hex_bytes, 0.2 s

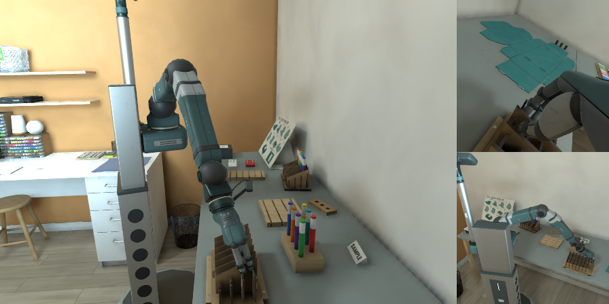R 34 439 594, 28 96 1, 8 -2 -100, 10, tips 15 34 125, 22 59 126, 4 58 124. Base. Camera 534, -1 26 97, 100 2 0

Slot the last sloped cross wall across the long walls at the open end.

8517FB700800800800D438007EC7FF7FF8197F8802827806800800800
